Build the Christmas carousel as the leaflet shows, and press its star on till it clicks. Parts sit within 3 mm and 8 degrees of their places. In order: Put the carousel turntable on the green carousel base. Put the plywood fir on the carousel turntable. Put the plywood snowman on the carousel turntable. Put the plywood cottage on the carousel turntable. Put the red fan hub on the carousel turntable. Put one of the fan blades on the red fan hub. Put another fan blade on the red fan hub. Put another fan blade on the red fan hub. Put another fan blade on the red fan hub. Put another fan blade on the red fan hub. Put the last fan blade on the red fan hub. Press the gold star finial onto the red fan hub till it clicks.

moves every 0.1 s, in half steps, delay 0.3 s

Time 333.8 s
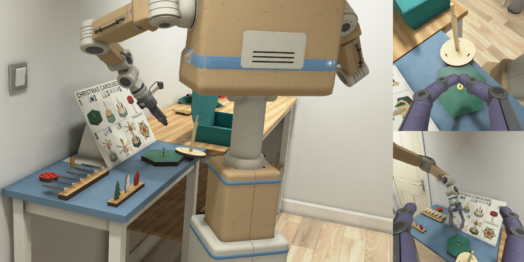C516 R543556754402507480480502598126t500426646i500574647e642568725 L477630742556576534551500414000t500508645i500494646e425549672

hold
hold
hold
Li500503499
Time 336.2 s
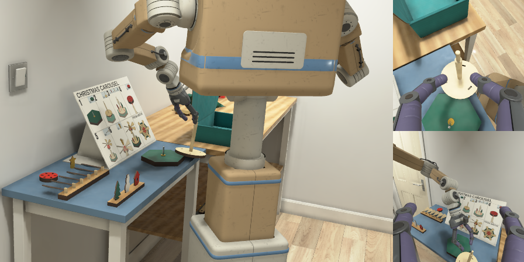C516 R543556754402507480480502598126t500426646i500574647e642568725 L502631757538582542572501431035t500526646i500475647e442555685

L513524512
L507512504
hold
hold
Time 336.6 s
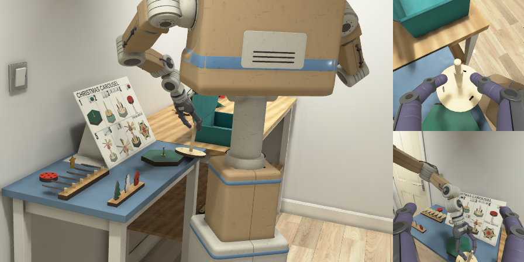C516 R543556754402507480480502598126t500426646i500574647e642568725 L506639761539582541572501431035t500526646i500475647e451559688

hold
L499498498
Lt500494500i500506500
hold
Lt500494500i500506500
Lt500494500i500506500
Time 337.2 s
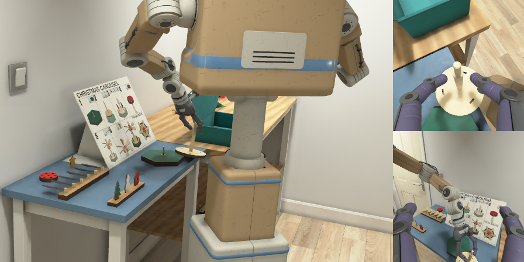C516 R543556754402507480480502598126t500426646i500574647e642568725 L507641762538582542573501431035t500526646i500475647e453559689

Lt500494500i500506500
Lt500494500i500506500
Lt500494500i500506500
Lt500499500i500506500
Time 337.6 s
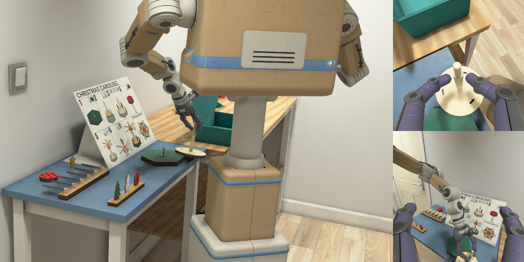C516 R543556754402507480480502598126t500426646i500574647e642568725 L507641762538582542573501431020t500518646i500482647e453559689

Lt500494497i500509496
Lt500484492i500523488
Lt500474486i500534479
Lt500473485i500536477
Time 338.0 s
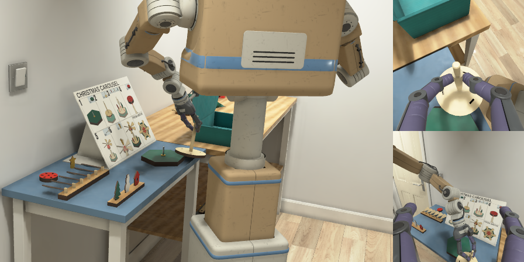C516 R543556754402507480480502598126t500426646i500574647e642568725 L507641762538582542573501431011t500514647i500486648e453559689

L497492495i500536477
L493478494
L488460490503502497500t500480490i500530483
L475450480509506490500t500486494i500521490
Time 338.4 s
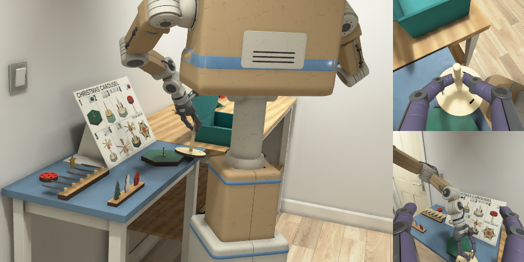C516 R543556754402507480480502598126t500426646i500574647e642568725 L507641762538582542573501431007t500512646i500488646e453559689

L461446471513508485500t500487494i500520490
L450452464513508485500t500484493i500524488
L447462461510508486500t500481491i500527485
L443478460t500479489i500531482
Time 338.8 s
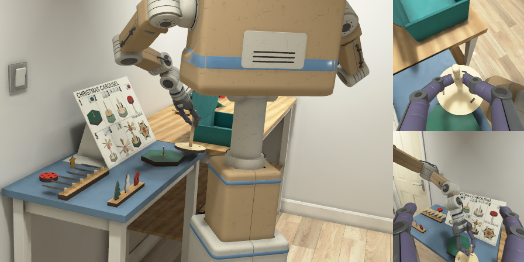C516 R543556754402507480480502598126t500426646i500574647e642568725 L504634760541580543571501430007t500512646i500488647e446558686

L437490458503502497500t500476487i500534479
L438498456t500474486i500536477
L440498457501500498500
L447500461e471484466
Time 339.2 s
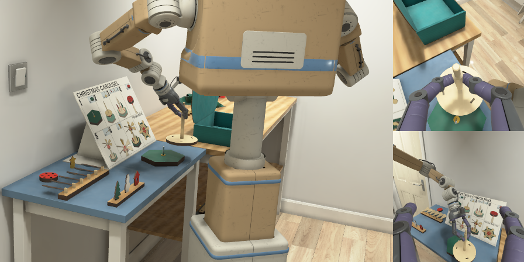C516 R543556753402507480480502598126t500426646i500574647e642568725 L493626752550573547568500427007t500512646i500488646e431556674

L461500469i500537476
L479498485
L496498493
L501498498
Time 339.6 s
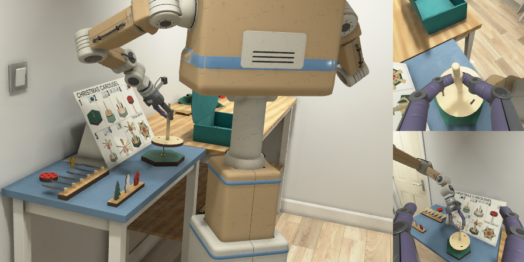C516 R543556753402507480480502598126t500426646i500574647e642567725 L480626744551572547568500427007t500511646i500488646e423554664

hold
hold
L504502499500504500500
L504508499502506501500
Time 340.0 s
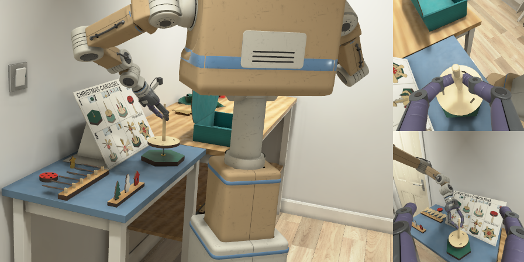C516 R543556754402507480480502598126t500426646i500574647e642567725 L477626742551572547568500427007t500511646i500488646e421553662

L502510499501504502500
L503508497
L501508498
L501506498
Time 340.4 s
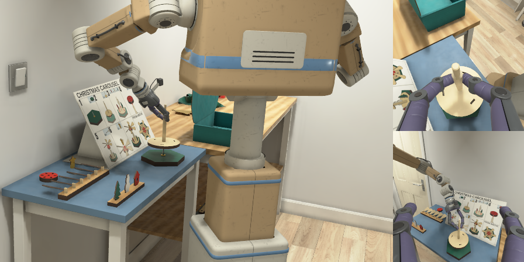C516 R543556754402507480480502598126t500426646i500574647e642567725 L478628742552572546566501425007t500512646i500488646e422554663

L501506498
L501504498
hold
hold
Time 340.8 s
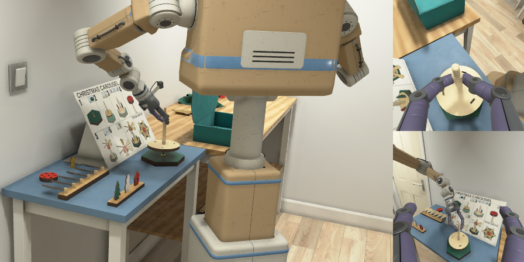C516 R543556754402507480480502598126t500426646i500574647e642567725 L478630742552572546566501425007t500511646i500488646e423555663

hold
L501506498
L501516498
L501522498
L501520496
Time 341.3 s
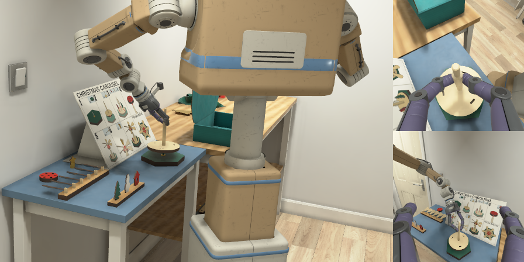C516 R543556754402507480480502598126t500426646i500574647e642567725 L478631742552572546566501425007t500511646i500488646e423555663

L501516496
L501512498
L501506498
hold
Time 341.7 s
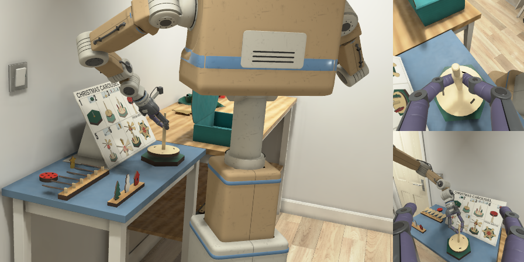C516 R543556754402507480480502598126t500426646i500574647e642567725 L478636742552572546566501424007t500511646i500488646e425558664

hold
hold
Lt500487494i500520490
Lt500499500i500501500
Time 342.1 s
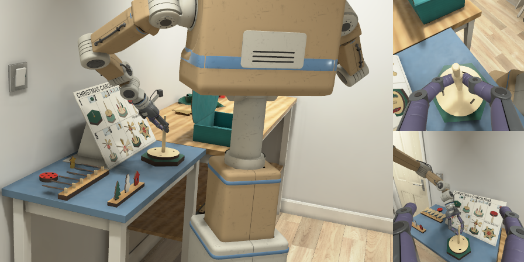C516 R543556754402507480480502598126t500426646i500574647e642567725 L478638742552572546566501425007t500511646i500488646e426559664

Lt500502500i500498500
Lt500504500i500497500
Lt500505499i500496499
Lt500505500i500496500
L501498498t500502500
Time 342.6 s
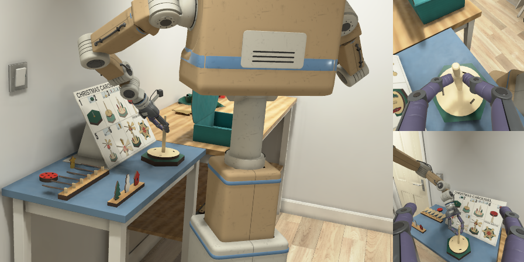C516 R543556754402507480480502598126t500426646i500574647e642567725 L478638742552572546566501425012t500514646i500486647e426559664

Li500499500
L494488492
L483472480
L471462464
L469464445501496498500
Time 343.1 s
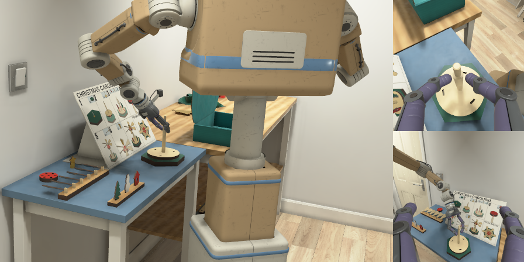C516 R543556754402507480480502598126t500426646i500574647e642567725 L478638742552572546566501425020t500518646i500482647e426559664

L471476422501492498500
L474492405501490498500e464478418
L478504393501488498500e470476414
L482508394501486498500
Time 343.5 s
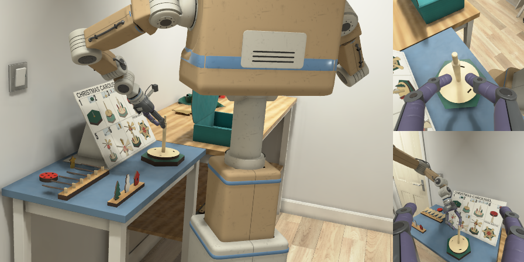C516 R543556754402507480480502598126t500426646i500574647e642567725 L473632735551572547567501426020t500518646i500482646e419554656

L481508390500484500500
L480506392500486500500
L482506394501486498500
L480508392501486498500
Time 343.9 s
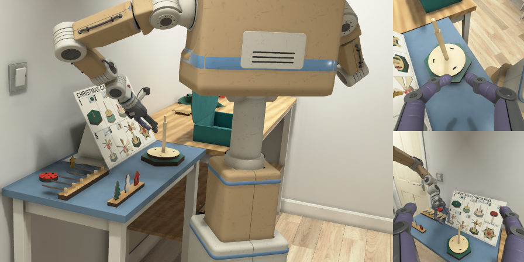C516 R543556753402507480480502598126t500426646i500574647e642568725 L467632714547572551573501432020t500518646i500482646e412549637

L480508392502486501500
L482508394502486501500
L482508392501484498500
L482508394501484498500
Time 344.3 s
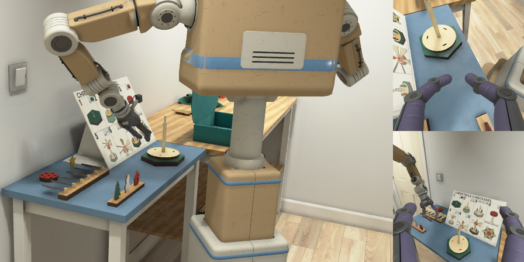C516 R543556753402507480480502598126t500426646i500574647e642567725 L462634691541572556580500441020t500518646i500482646e411542620

L480512394502484501500
L480516392502486501500
L482522394502486501500
L481530396500484500500
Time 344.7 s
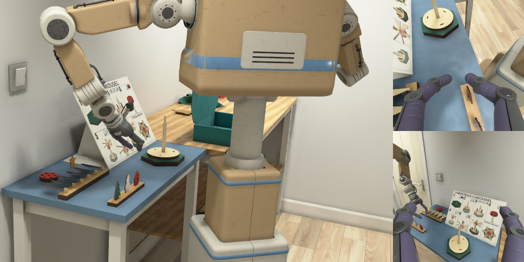C516 R543556753402507480480502598126t500426646i500574647e642567725 L458636668535571561587500450020t500518646i500482646e411536612

L483532403500484500500
L484534407502486501500
L490538428502488501500
L499542462500492500500e531554488
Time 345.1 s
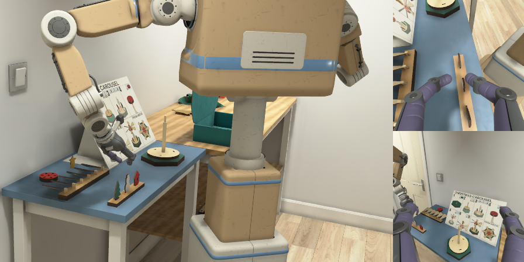C516 R543556753402507480480502598126t500426646i500574647e642567725 L453641646528571564591500460020t500518646i500482646e414540607

L502542492499494502500
L503538509
L505526510
hold
